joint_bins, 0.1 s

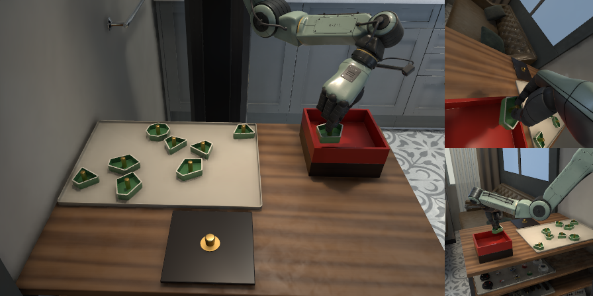R joints -57 33 72 -44 -110 75, 502 400 148, -4 -18 -98, 82 -56 7, 0, tips 20 42 149, 21 70 150, 8 54 76, -14 51 67. Torso joints 726. Camera 1348 238 707, -78 -12 -62, -15 99 0

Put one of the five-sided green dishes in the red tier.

128 129 126 128 127 131 0 128 128 128 128 128 128 128 128 128 128 128 128 128
